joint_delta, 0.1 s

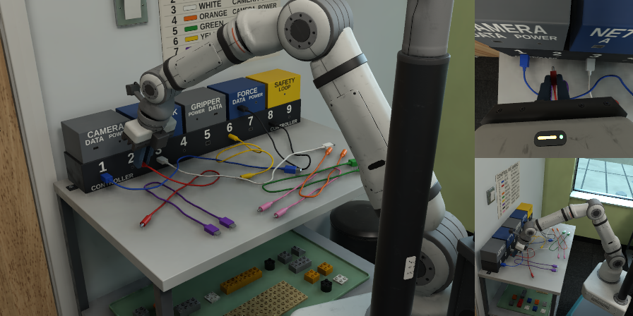R joints -38 27 92 -5 35 11, 581 392 68, 37 22 -90, 51 -86 0, 11. Torso joints 287. Camera -541 491 574, 87 -26 -42, -29 -96 -2

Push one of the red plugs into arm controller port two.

R495527484448497607489
